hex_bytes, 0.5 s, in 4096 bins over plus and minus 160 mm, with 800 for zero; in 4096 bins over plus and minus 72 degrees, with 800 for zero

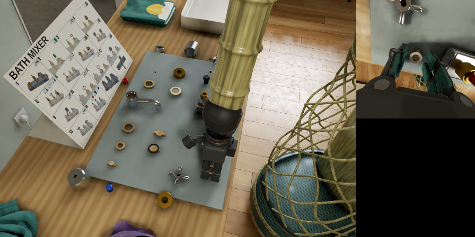R 99 759 442, 0 100 0, 26 0 97, 45. Camera 797, 0 78 63, 100 0 0

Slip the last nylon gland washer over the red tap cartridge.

8017FE807800800800FFF
